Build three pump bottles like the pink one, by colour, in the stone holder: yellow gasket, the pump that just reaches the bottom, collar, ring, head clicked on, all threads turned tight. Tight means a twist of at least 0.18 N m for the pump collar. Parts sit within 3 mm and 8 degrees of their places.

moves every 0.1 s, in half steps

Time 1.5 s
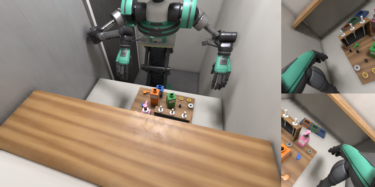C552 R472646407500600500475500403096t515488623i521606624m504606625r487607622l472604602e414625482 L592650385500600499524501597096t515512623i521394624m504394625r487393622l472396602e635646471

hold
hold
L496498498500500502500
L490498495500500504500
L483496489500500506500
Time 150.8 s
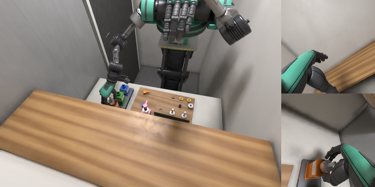C552 R443674374499600501439500421040t511519624i524575625m506574625r490540559l478539555e452639476 L519558349485587452525550583096t515512623i521394624m504394625r487393622l472396602e597586396

R498498501499430498500t505504501i500497500m500498500l501500506
R499498498497472500500t503509499i500496499m500496499r500500504l501500502
Rt501503500i500497500m500497500r500500502l500500501
Rt501505499m500497499
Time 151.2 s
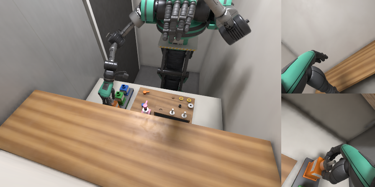C552 R443674374499600500457500410032t515524624i524571625m506571625r490540565l479539559e449637481 L519558349485587452525550583096t515512623i521394624m504394625r487393622l472396602e597586396

Rt501509498i499494499m500495499r500500498l500500498
R500500503t501515496i499493498m500494498
Rr500500497l501501497
Rt501514497i499493499m500493498r500500497l501501497
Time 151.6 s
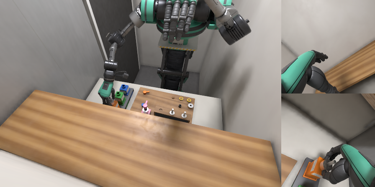C552 R443674374499600500457500410029t515526624i524570625m506570625r490540563l479539557e449637481 L519558349485587452525550583096t515512623i521394624m504394625r487393622l472396602e597585396

hold
Rt502526491i498486496m499487495r500500497l500500498
R500498500500504500500t505541481i497478492m499479491r500500497l500500498
R500498500500506500500t506543480i497477492m499478491l500500498
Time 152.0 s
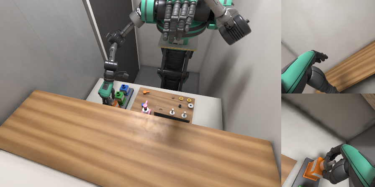C552 R443674374499600500455500411027t514527624i523569625m506569625r491540559l479540554e449637481 L519558349485587452525550583096t515512623i521394624m504394625r487393622l472396602e597585396

R500498500500506500500t506540482i498478493m499480492r499501498l500501498
R500500500500514500500t506539483i498479493r499501498l500501498
R500500500500530500500t506536485i498481494m499482493
R503500500500544500500t506530489i497485496m500485495r500501498
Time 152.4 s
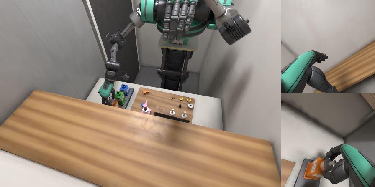C552 R442674374500600500446500416027t511526624i525568625m506569625r490541557l478541552e450638480 L519558349485587452525550583096t515512623i521394624m504394625r487393622l472396602e597585396

R502502499500548500500t508524493i498489497m500488496l500501499
R500502500502540499500t509519495i498492498m500490497r500501499
Rt510515497i498495499m499491497r500502499
R500502503501506502500t511512497i498497499m499493497
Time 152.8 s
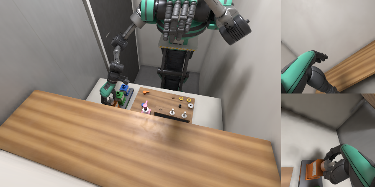C552 R443674374500600500426500432028t510526624i524567625m506570625r490543556l478542551e453640476 L519558349485587452525550583096t515512623i521394624m504394625r487393622l472396602e597585396

Rm499492497
Rt509517496i498494499m500490497
R500500500t503509499i499496500m500495499
Rt498500500i500499500m500500501
Rt498499500i500500499m500501500
Rt499499500i500501500m500502500
Rt500498500i500502500m500503500
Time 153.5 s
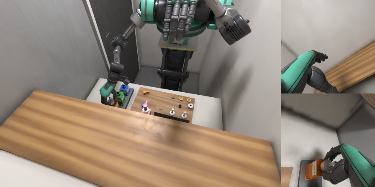C552 R443675374499600500426499432031t511524624i524569625m506571626r490543556l478542551e453640476 L519558349485587452525550583096t515512623i521394624m504394625r487393622l472396602e597586396

Rt500497500i500503500m500503500
Rt502493500i500507500m500505500r500498504l500498503
Rt503495500m500503500l500499503
Rr500498507l501498506
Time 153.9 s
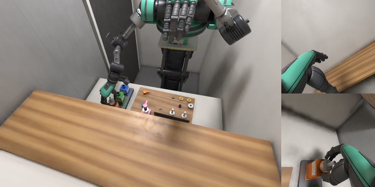C552 R443675374499600500426499433042t513518624i524575625m506576626r490541558l478541553e453640476 L519558349485587452525550583096t515512623i521394624m504394625r487393622l472396602e597585396

Rt502499500r500500504l501499503
R500486500r500500503l500500502
R500460500r500500502l500500502
R506432501t500505500i499495500m500494500r500499504l500499503
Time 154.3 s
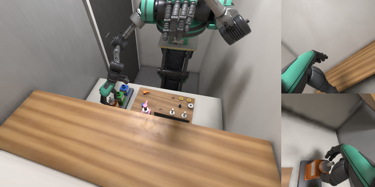C552 R443671374499600500426500433044t515517624i524576625m506576626r490541563l478540557e453640475 L519558349485587452525550583096t515512623i521394624m504394625r487393622l472396602e597586396

R516412501l501499503e489474481
R541422503500494500500t500505500i500495500m500494500
R577452504502484499500t500504500i500495500m500495500
R605484506502476499500t500504500i500495500
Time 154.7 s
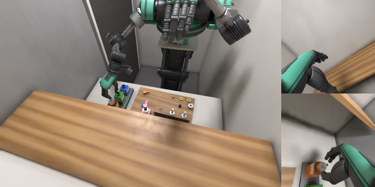C552 R448658375499600500428499431033t515522624i524571625m506570626r490540566l479539559e452636472 L519558349485587452525550583096t515512623i521394624m504394625r487393622l472396602e597585396

R613498508500470500500t500504500
R613500508500468500500t501510498i500495499m500494498r500500499l500500499
R613500508502468499500t500501500i500499500m500499500r499500500l500500501
R612500509502468499500t500499500i500501500l500500501
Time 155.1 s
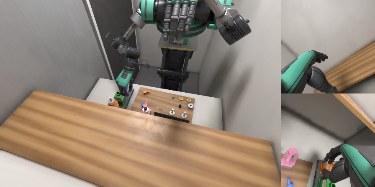C552 R471657376499600500444499417020t515529624i524565625m506565625r490540566l479539559e456640470 L519558349485587452525550583096t515512623i521394624m504394625r487393622l472396602e597585396

R612500509499468498500t500497501e520510483
R611500507499468498500i500501500e522508479
R611500507500470500500r501500500e528510473
R613500508502468499500l500500499e532512470
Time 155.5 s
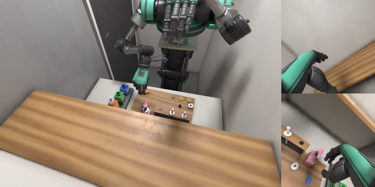C552 R495657378499600500464499407024t515527624i523567625m506566626r489540566l479539560e461642466 L519558349485587452525550583096t515512623i521394624m504394625r487393622l472396602e597585396

R613500508502468499500e535510470
R608510507499468498500e536512475
R601528507499468498500e533516484
R589554508500468500500e529520496
